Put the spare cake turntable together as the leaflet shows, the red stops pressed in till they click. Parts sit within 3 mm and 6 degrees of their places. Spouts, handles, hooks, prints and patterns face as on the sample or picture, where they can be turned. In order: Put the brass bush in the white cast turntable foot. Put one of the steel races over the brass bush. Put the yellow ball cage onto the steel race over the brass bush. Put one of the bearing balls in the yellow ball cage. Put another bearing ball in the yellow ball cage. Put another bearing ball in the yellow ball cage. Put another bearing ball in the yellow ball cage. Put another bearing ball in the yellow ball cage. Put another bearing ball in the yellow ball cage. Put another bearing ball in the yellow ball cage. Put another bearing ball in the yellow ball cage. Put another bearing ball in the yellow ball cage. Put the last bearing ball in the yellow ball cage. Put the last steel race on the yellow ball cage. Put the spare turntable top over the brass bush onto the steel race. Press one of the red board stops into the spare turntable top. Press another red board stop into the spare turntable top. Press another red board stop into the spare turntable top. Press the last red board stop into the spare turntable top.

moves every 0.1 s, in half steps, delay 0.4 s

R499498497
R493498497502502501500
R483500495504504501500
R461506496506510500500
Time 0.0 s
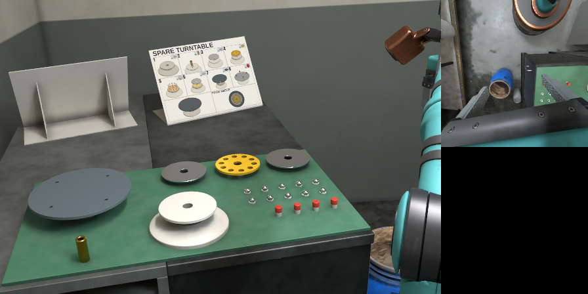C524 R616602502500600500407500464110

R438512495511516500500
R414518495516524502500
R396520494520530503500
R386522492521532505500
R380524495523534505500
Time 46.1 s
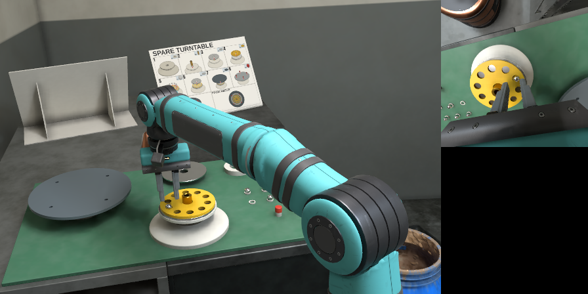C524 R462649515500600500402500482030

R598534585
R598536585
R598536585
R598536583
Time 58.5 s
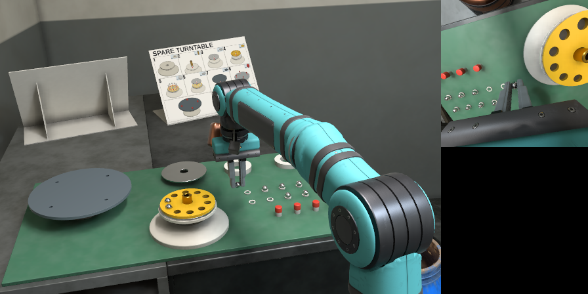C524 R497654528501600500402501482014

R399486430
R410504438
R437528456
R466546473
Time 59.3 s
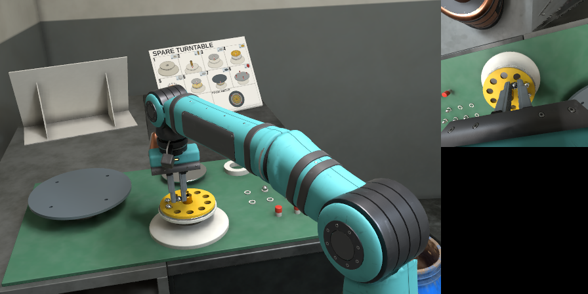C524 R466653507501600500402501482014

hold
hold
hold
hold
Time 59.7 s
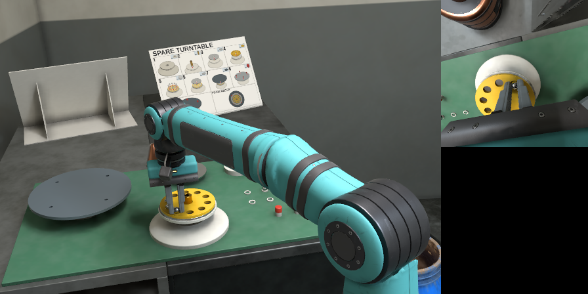C524 R465657507500600500402500482014

R504498501
hold
hold
R504498499
hold
hold
R502498498500500500510
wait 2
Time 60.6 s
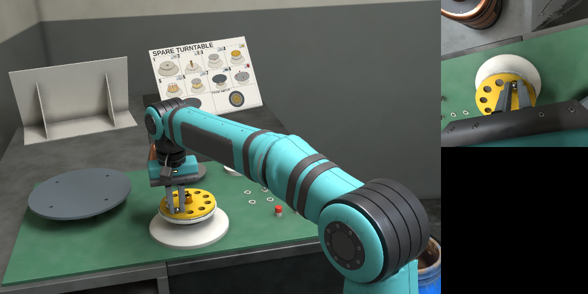C524 R466657507500600500402500482014

hold
R500494498
R500484498
R502470500
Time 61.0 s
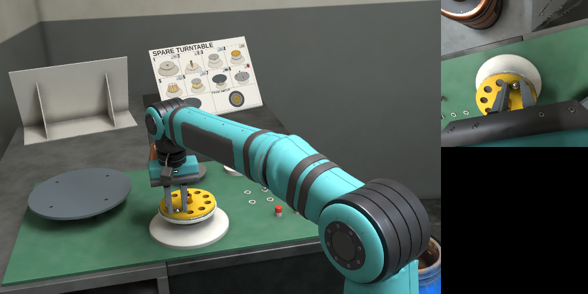C524 R466658507500600500402500482024

R511448506
R525434519500500500506
R551448542
R573476567
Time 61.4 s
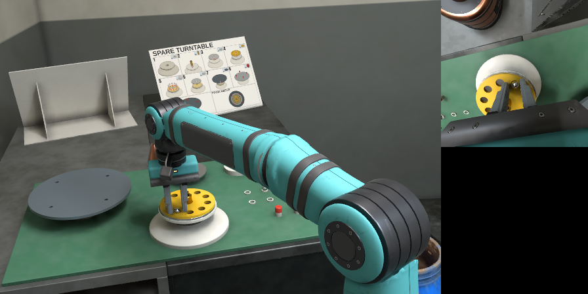C524 R466656507500600500402500482024

R590508584
R596522587
R598530587
R596530585
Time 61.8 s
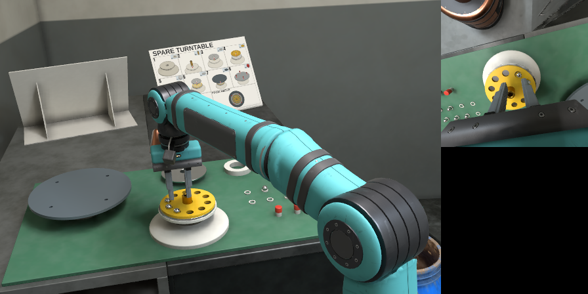C524 R472647513500600500402500482030

R596530585
R596530587
R596530587
R596530587
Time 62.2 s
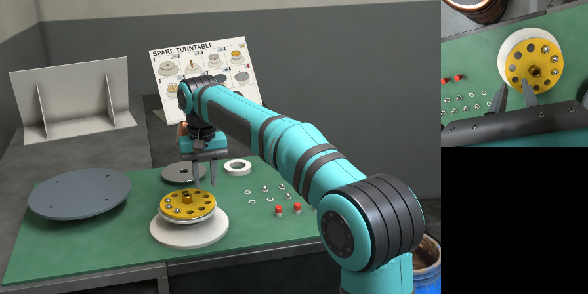C524 R489652529500600499402500482030

R592530584
R589534580
R578540571
R565546557
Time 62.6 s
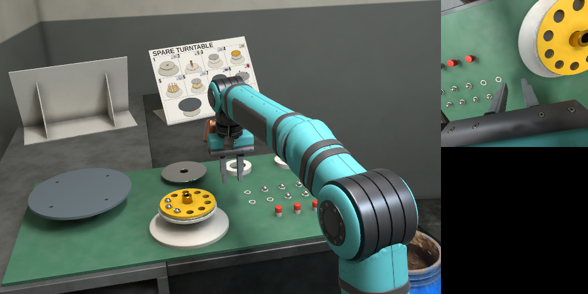C524 R503657542500600499402500482030

R540546536
R519538516
R504522503
hold
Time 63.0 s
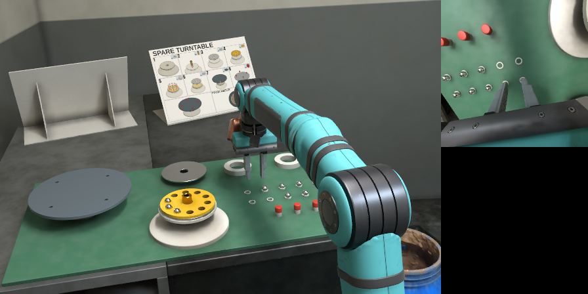C524 R519665557500600499402500482030

R498500498
hold
hold
hold
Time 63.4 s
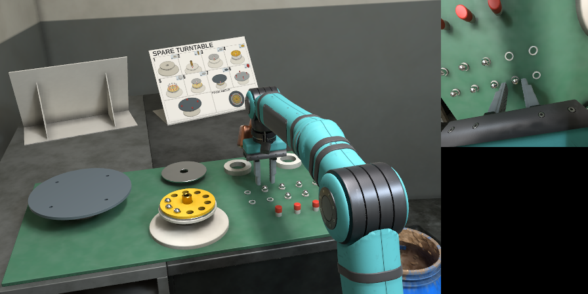C524 R522670560500600500402500482030

hold
R497496495
hold
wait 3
R500506498
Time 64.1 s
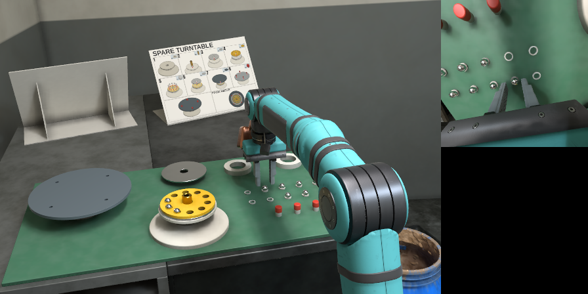C524 R521670559500600500402500482030

R500514498
R500520498
R500518498
R500512498
hold
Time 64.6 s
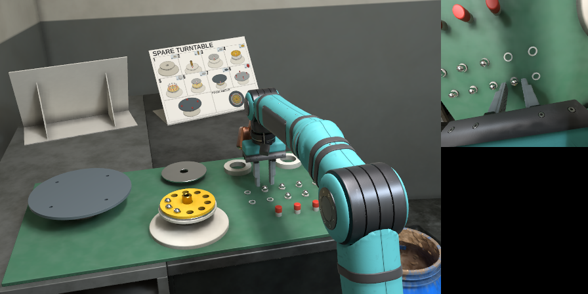C524 R521671559500600500402500482030

hold
R500496498500500500470
hold
hold
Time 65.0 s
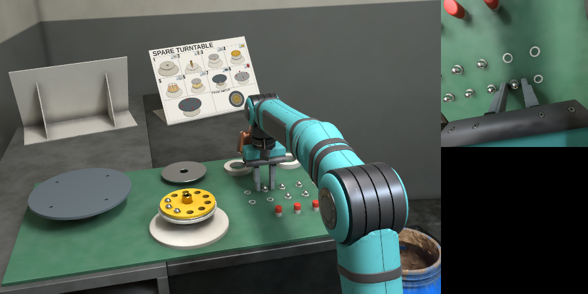C524 R522674559500600500402500482030

R498498498
R498496498
R498488498
R499474496
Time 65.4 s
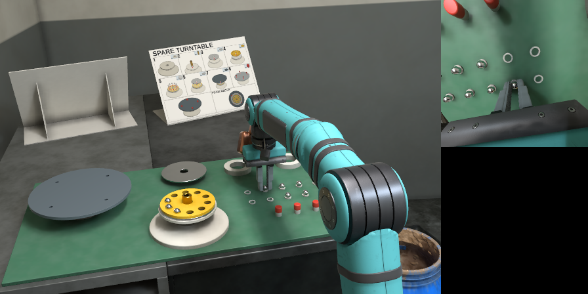C524 R522674559500600500402500482014

R486454489
R469438480
R439436466
R417442454
R399456442
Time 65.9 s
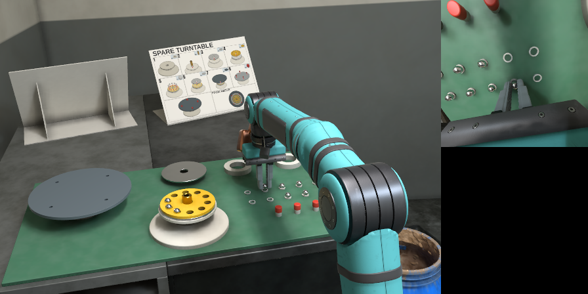C524 R521671559500600500402500482014

R393464439
R392468437
R393470439
R393470439
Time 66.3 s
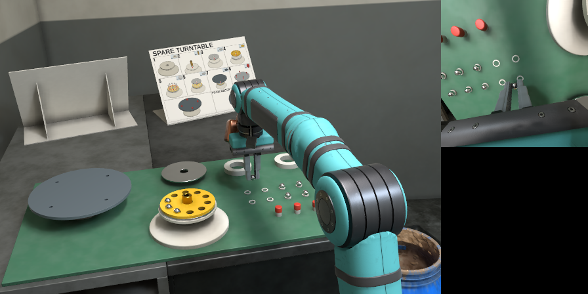C524 R508661552501600500402501482014

R393470439
R391472439
R393474439
R399482442
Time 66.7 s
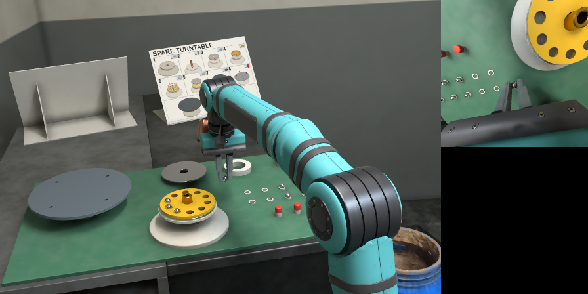C524 R490656542501600500402501482014

R408492446
R434512461
R462528477
R486532489
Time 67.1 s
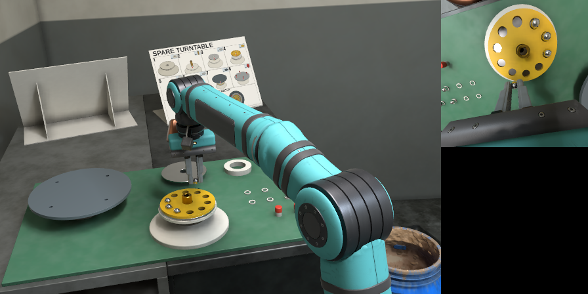C524 R471652532501600500402501482014

R497524495
hold
R502502498
hold
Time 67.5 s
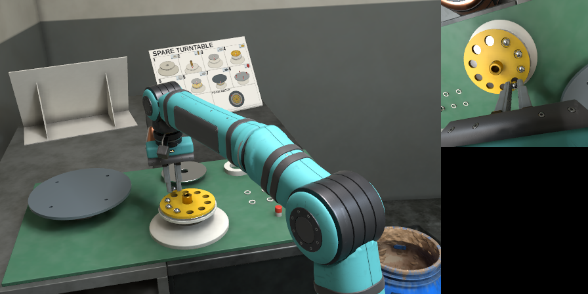C524 R462656527501600500402501482014

hold
hold
hold
R504498501
hold
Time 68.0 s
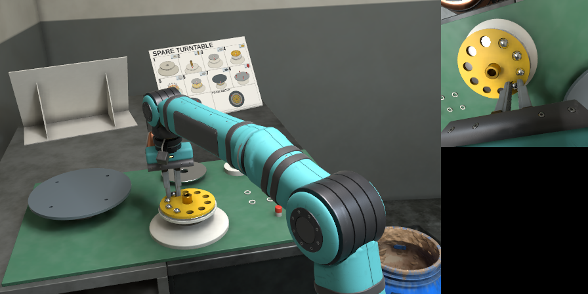C524 R462657527500600500402500482014

hold
hold
hold
R502496498502500500510
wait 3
R502492498
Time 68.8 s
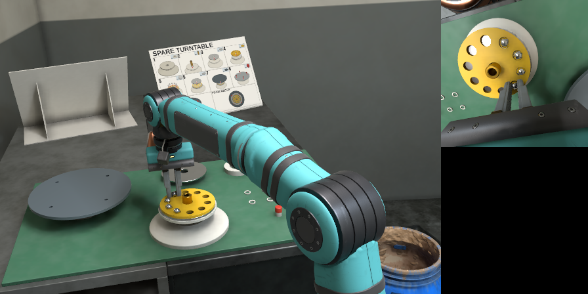C524 R462658527500600500402500482014

R502482498
R514470501
R535462507
R568468517500500502506
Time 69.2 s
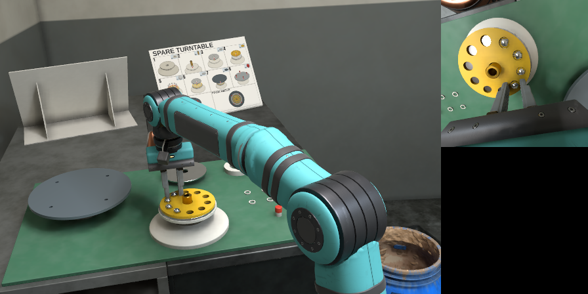C524 R462657527500600500402500482024

R597486526
R618504532
R626512536
R628512534
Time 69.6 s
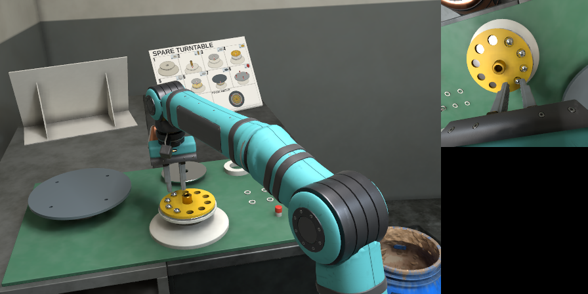C524 R469652529500600500402500482030

R626514534500500498500
R626514534
R626514534
R628514534
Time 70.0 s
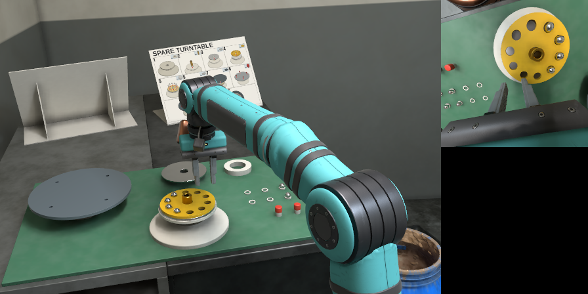C524 R487654534499600500402499482030

R626514534
R624518533
R618520532
R603532527
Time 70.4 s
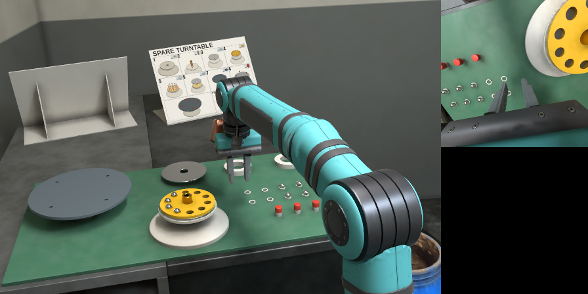C524 R512657541500600500402500482030

R581548521
R552554514
R527548507
R508532499
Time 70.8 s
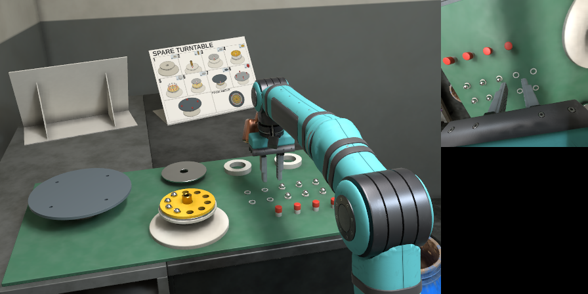C524 R530660546499600500402499482030

hold
hold
hold
hold
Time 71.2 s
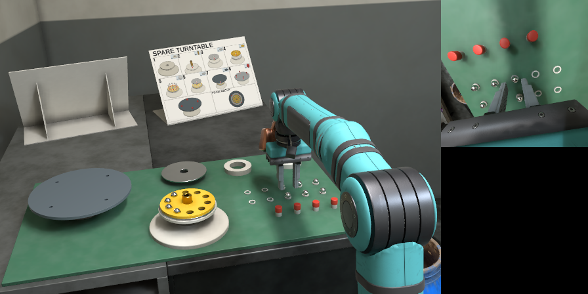C524 R537669548500600500402500482030

hold
hold
R496498497
hold
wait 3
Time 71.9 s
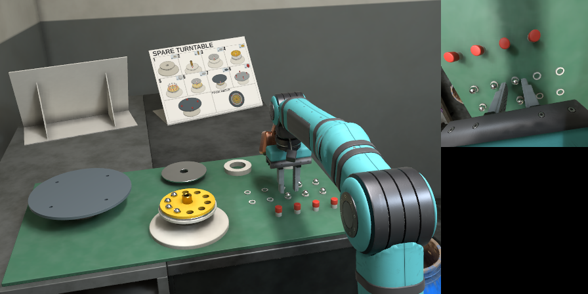C524 R536670548500600500402500482030

R498504498
R498512498
R500518500
R500518500
R500512498
hold
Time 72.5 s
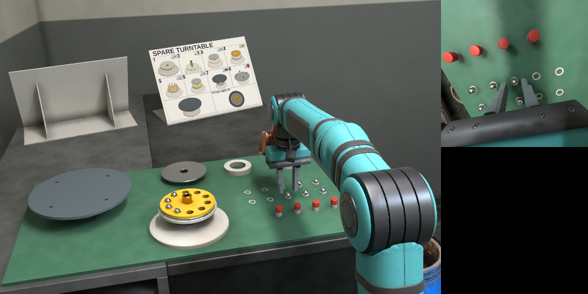C524 R536671548500600500402500482030

hold
R500498498500500500470
hold
hold
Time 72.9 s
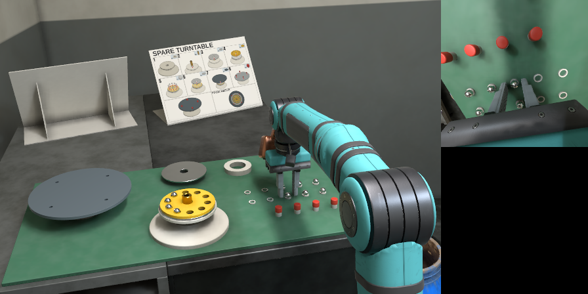C524 R536674548500600500402500482030

hold
R498496498
R498486498
R497470495
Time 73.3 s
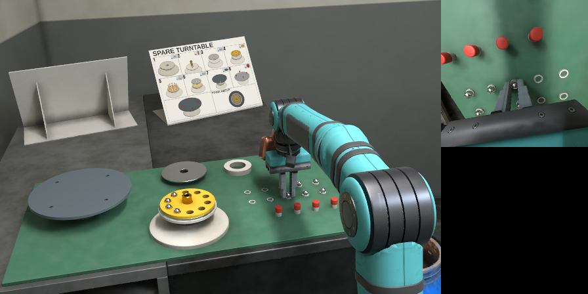C524 R536674548500600500402500482014

R482448487500496500500
R460434472500492500500
R432436452500486500500
R409446436502482500500
R396460427500480500500
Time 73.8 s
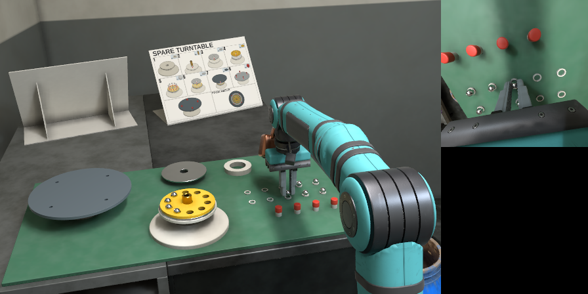C524 R536670548500600500402500481014

R391468426500478500500
R390470426499478502500
R390472424499476502500
R390472423499478502500
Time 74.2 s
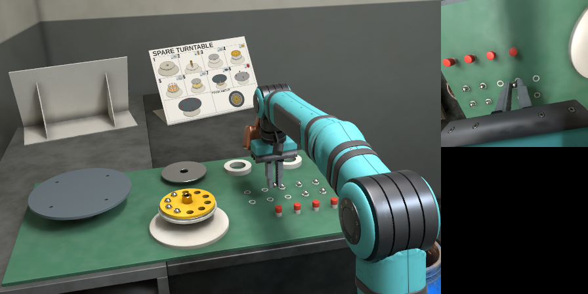C524 R519660537501600500405501470014

R389472422499478502500
R389472426499478502500
R389472426499476502500
R394478427500478500500
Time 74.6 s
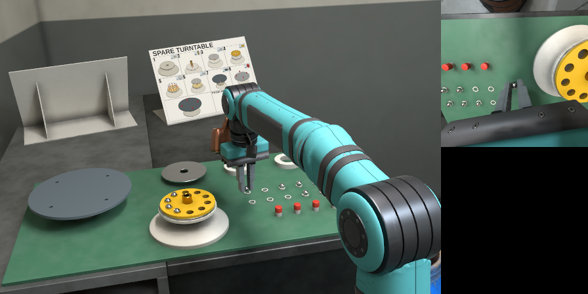C524 R503656526500600500409501459014

R403488432500480500500
R426510449499486502500
R453530466499490502500
R479536485
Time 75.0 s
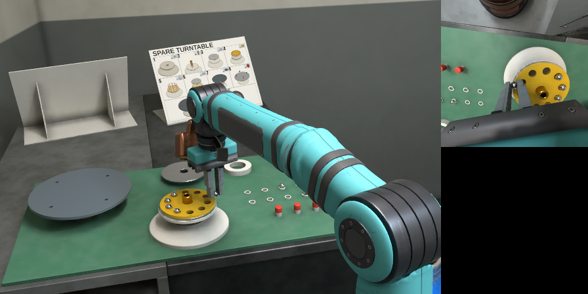C524 R483652513500600500415501447014

R493528493
hold
hold
R503500500
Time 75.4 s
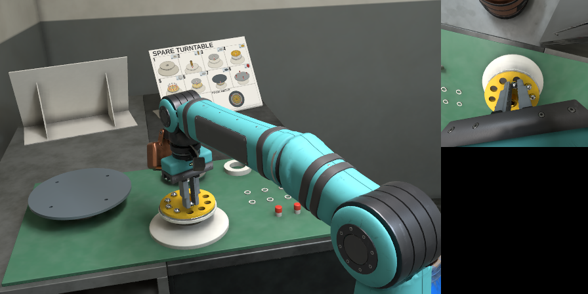C524 R473656506500600500420500441014

hold
hold
hold
hold
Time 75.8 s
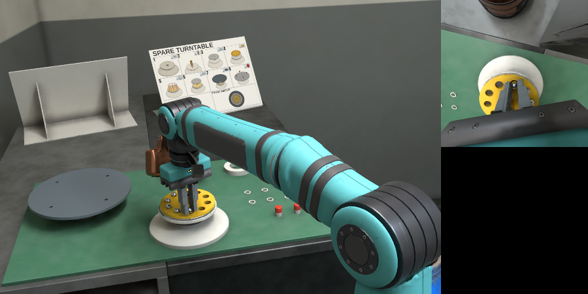C524 R473657506500600500420500441014

hold
R504496498
hold
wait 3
R503498500500500500510
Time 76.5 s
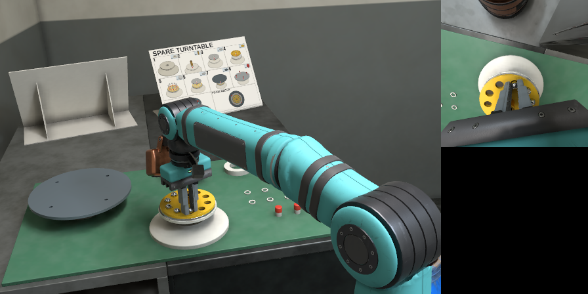C524 R473657506500600500419500441014

hold
hold
R501498498
R501492498
R501480498
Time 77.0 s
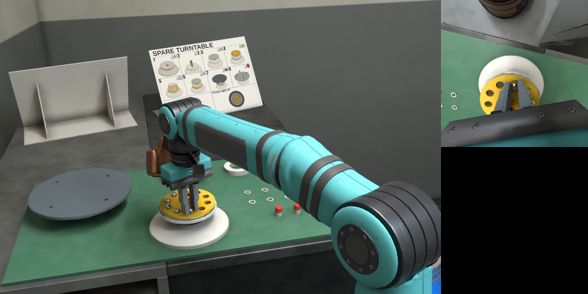C524 R473657506500600500419500441024

R511468508500502500500
R531462525500506500500
R558472550500512500506
R580488570500516500500
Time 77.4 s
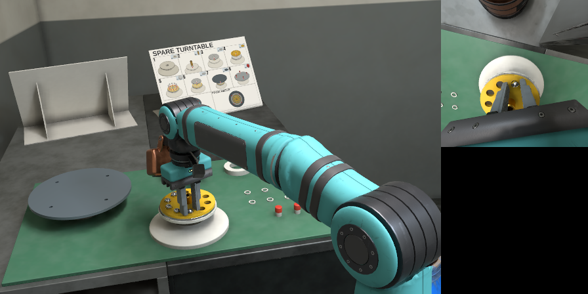C524 R473656506500600500419500441024

R596504583500520500500
R601510590500522500500
R602514590500522500500
R603514590501522498500
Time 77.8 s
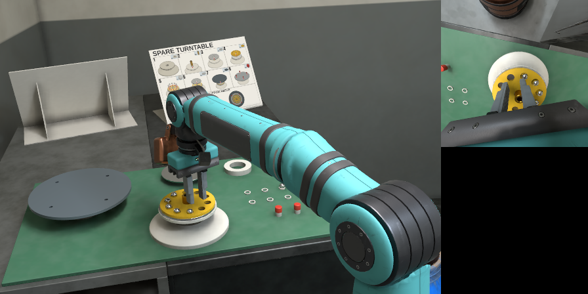C524 R481652513500600500416500445030

R602514591503520499500
R601514590503520499500
R600514590500520500500
R601514591501522498500
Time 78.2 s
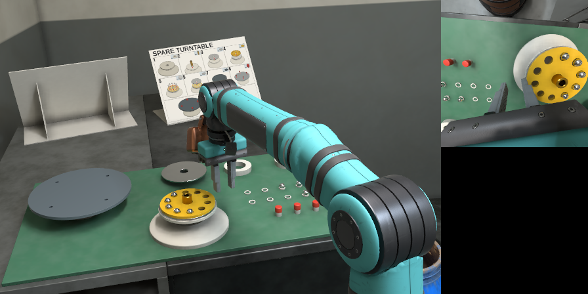C524 R498654529500600499410499457030

R600518588501522498500
R596520584501520498500
R584532575500518500500
R569548561502514501500
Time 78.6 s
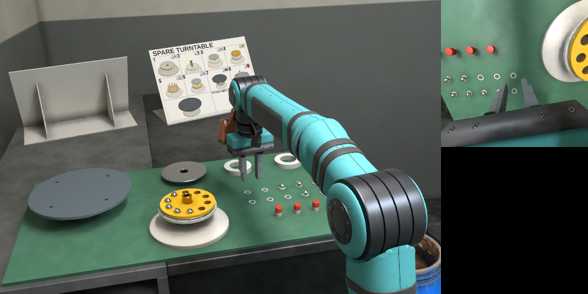C524 R516657545499600499405499469030

R546556541502510498500
R525548519
R507532505
R500516498
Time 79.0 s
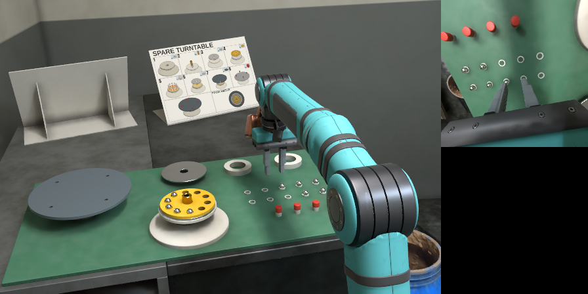C524 R532664560499600500402499480030

R498504498500500500500
hold
hold
hold
